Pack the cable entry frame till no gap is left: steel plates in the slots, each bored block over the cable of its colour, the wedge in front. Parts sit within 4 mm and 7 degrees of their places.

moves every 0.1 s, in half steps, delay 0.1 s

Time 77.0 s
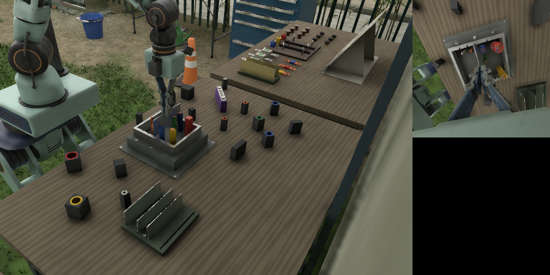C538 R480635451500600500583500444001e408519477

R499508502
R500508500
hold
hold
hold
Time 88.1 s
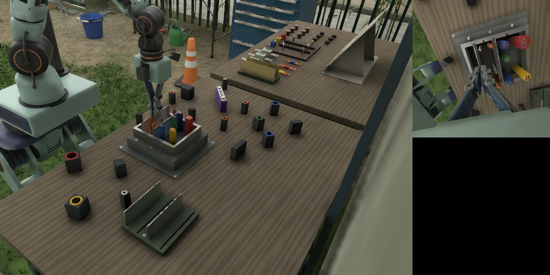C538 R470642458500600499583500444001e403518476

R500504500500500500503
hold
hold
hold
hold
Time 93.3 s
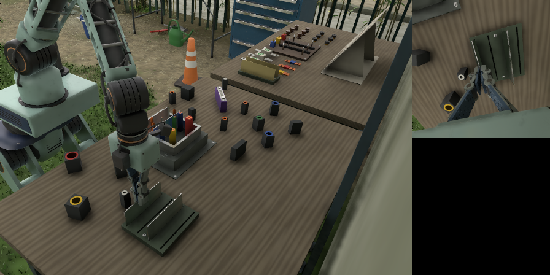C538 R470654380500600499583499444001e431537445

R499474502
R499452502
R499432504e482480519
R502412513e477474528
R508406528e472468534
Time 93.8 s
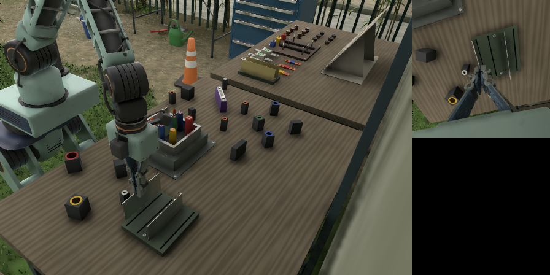C538 R470642381500600500583500444001e426533449

R510410547e466466540
R515424565e464468546
R520442582e466470547
R522460592e467474545
R524476599e470478542
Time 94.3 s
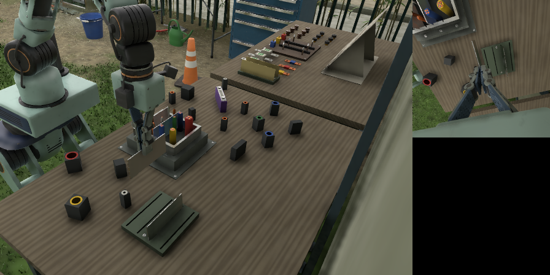C538 R474621397500600499583499444001e416524462

R524488602e471482538
R524494604e474486533
R524498602e477488530
R524500602e481490529
R524502599
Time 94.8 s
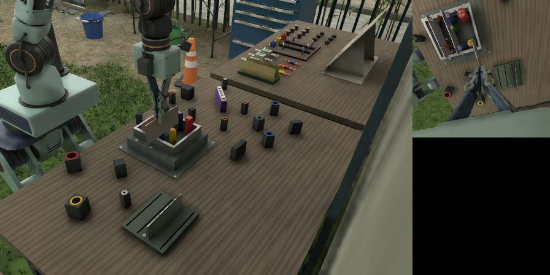C538 R481619425500600499583499444001e409520471

R522506589
R516514574
R511524549
R506534526
R504540511
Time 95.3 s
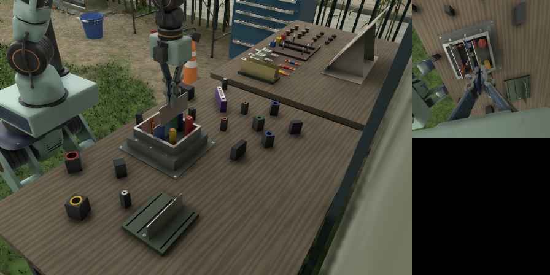C538 R485623444500600499583499444001e409520475

R503540503501500498500
R500532500
R498524499
R500516500
R500508500
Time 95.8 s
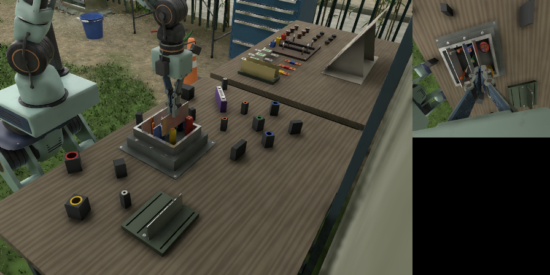C538 R485632445501600500583499444001e413521475

R500502500
hold
hold
R500500500496500505500
R500502500491500508500
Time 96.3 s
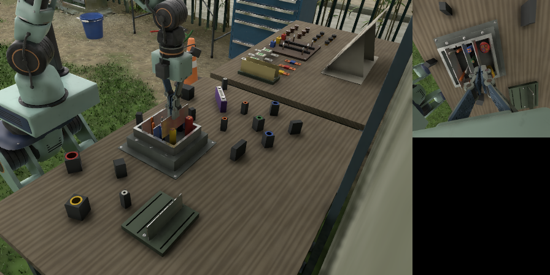C538 R485633445499600499583500444001e413521475

R502504501489500509500
R500502500489500509500
R501500498493500505500
R500500500
hold
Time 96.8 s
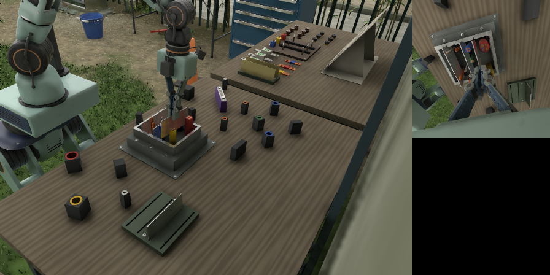C538 R486634445494599492583501444001e417523478

hold
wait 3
R497500500
hold
hold
hold
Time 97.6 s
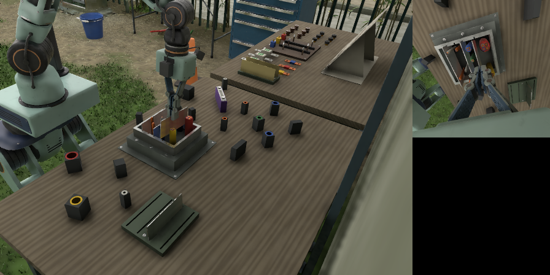C538 R485634445494599492583501444001e416523478

R503498500505500497500
R503498500508500494500
R501498498509500492500
R500498500509500492500
R500498500507500495500
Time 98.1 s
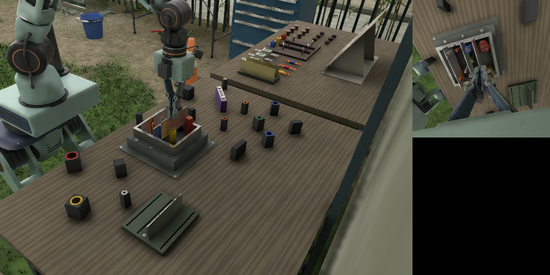C538 R486634445499600498583500444001e414522475

R500500500
hold
hold
hold
R499500502
hold
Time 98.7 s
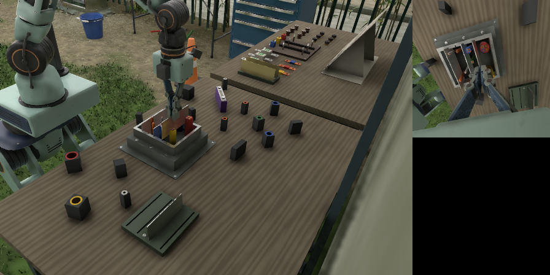C538 R486634445499600499583500444001e414522475

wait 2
R500500500
R500504500
R500508500
R500508500
R500508500
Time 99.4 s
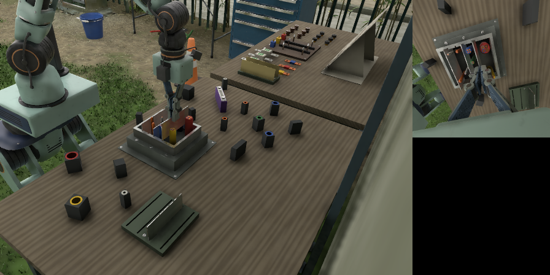C538 R486636445499600499583500444001e415522475

R500510500
R500510500
R500510500
R500510500
R500510500
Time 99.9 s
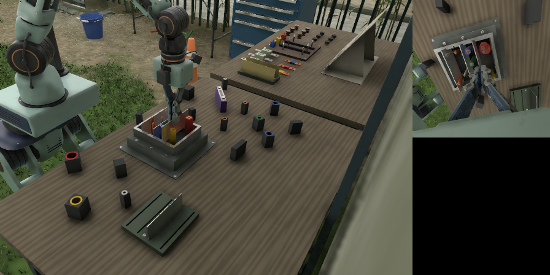C538 R486639445499600499583500444001e416523475

R500510500
R500510500
R500510500
R500510500e508504506
R500508500
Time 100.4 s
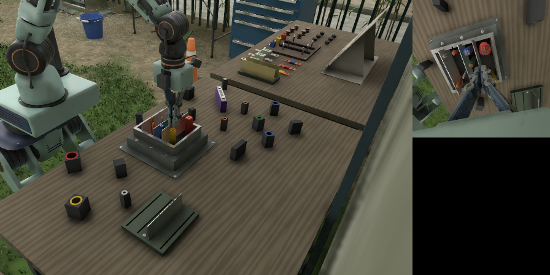C538 R486642445499600499583500444001e418523475

R499506502
R500504500502500501510
R500502500502500501503
hold
hold
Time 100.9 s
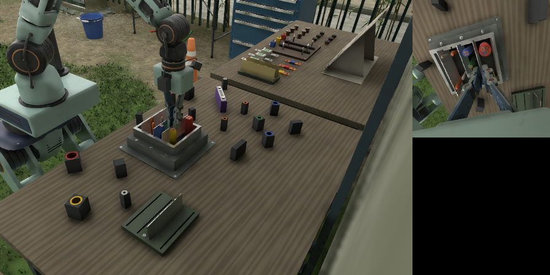C538 R486643445499600500583501444008e419524476

hold
hold
hold
hold
R500490500
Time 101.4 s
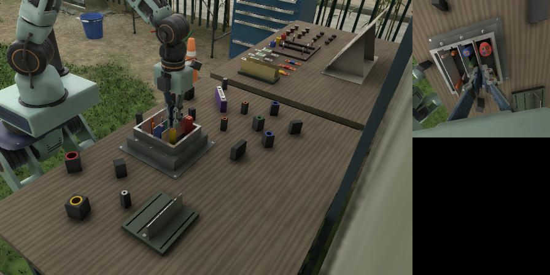C538 R486643445499600500583501444008e419524476

R500476500
R500462500
R498456496500500500506
R500462479
R501474459
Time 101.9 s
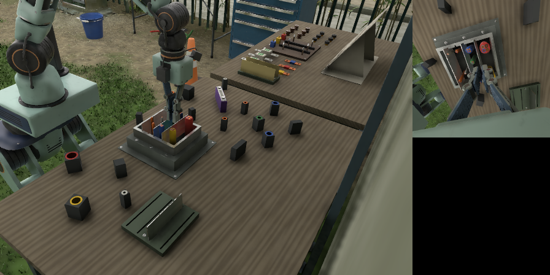C538 R485633444499600500583501444014e414522475

R501486433500500500500
R504494412
R503498400
R503500398
R503500398
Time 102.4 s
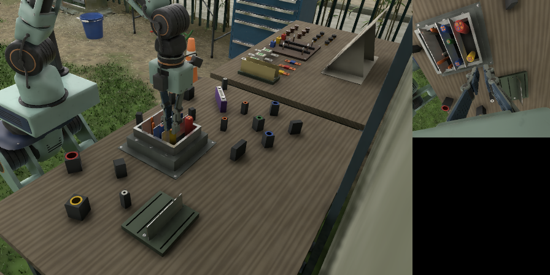C538 R486631423499600500583501444014e419524469

R503500398498500499500e535526462
R503502398e534528460
R503504398e533532452
R503510398e531536445
R503516400500500497500e529540441
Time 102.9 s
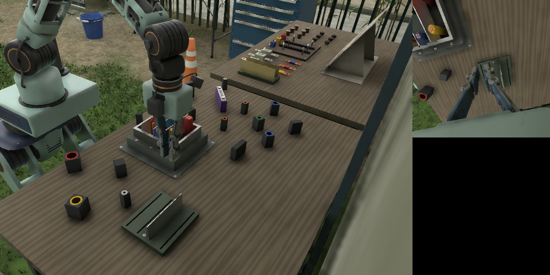C538 R487632393499600500583501444014e430534453

R502524408
R503530422
R502534444
R501536467
R500530484
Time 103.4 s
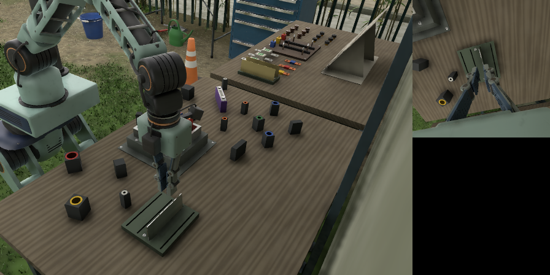C538 R487640375500600501583501444014e435543442

R502522494
R500516500
R500510500
R500504500
hold
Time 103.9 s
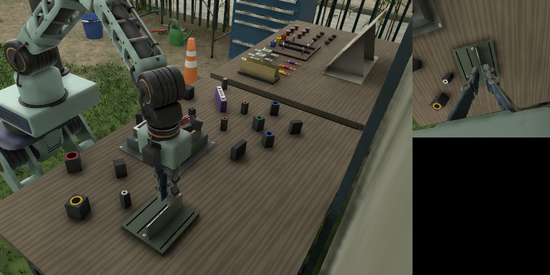C538 R487645374500600500583500444014e437546440

hold
hold
R500508500
R500518500
R500530500
R500532500
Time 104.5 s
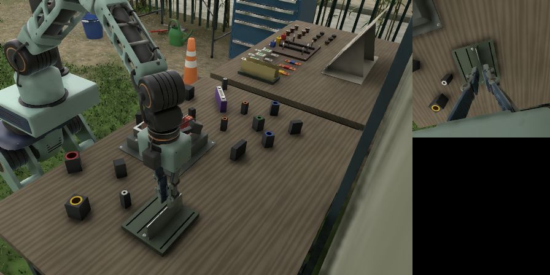C538 R487647374500600500583500444014e437546440

R500528500
R500520500
R500514500
R500508500
hold
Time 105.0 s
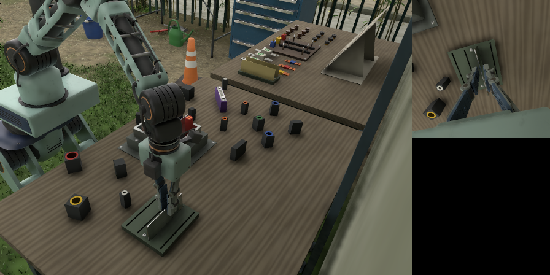C538 R487653374500600500583500444014e438548438

hold
R500500500500500500486
hold
hold
hold
hold
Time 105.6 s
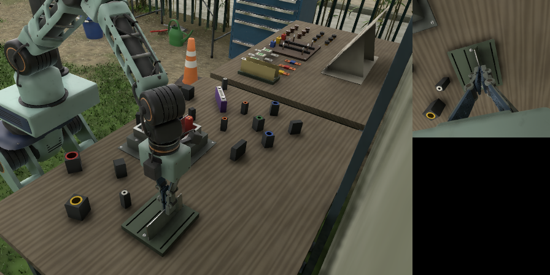C538 R487654374500600500583500444002e439548438

hold
hold
hold
R499488502
R499472502
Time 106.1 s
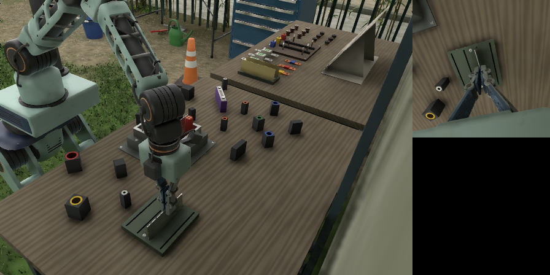C538 R488654374501600500583500444001e438548438

R497448503
R498428506e489478519
R497412519
R496406539
R492414559
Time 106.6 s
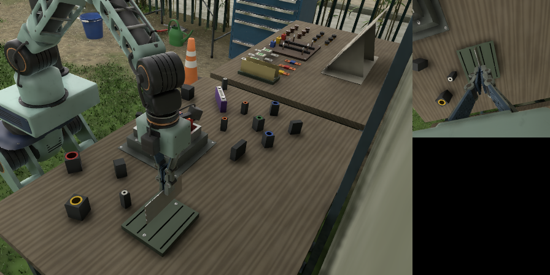C538 R487633378500600500583500444001e433540445

R490430578
R488448592
R487462599
R486476603
R486484606
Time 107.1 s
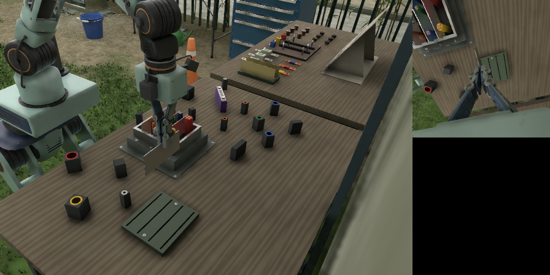C538 R484620403501600500583499444001e420526460

R485492608
R485498608
R486500609
R486498609
R486498606
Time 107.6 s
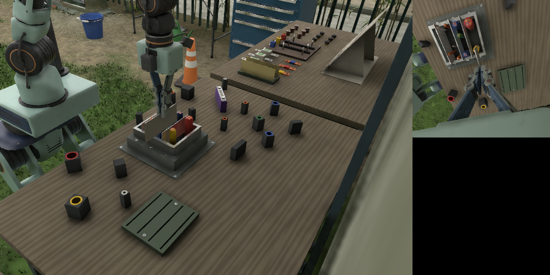C538 R480619432501600499583499444001e406519471

R485500605
R488506595
R490512580
R493522555
R496532533
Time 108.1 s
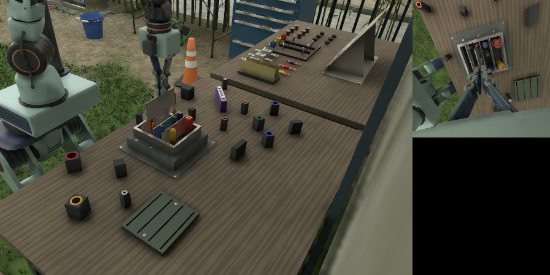C538 R477621454500600500583499444001e398516474

R498540514
R500542506e519506511
R500536500
R500526500
R500516497
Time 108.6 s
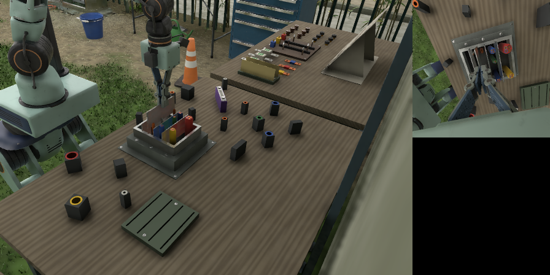C538 R476632457500600500583500444001e402518476

R500508500
hold
R500500500
hold
hold
R500500500496500502500
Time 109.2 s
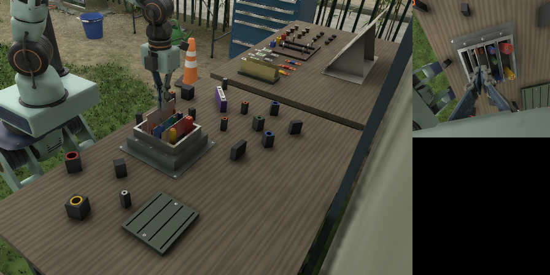C538 R477633457500600500583500444001e403518476

R500500500495502503500
R499502502495502503500
R498502499496500505500
R500500500497500503500
hold
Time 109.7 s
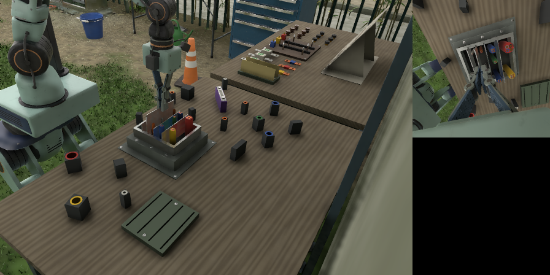C538 R476634457497600496582500443001e405518477

hold
hold
R500500500501500498500
R498500499505500497500
R498500499507498495500
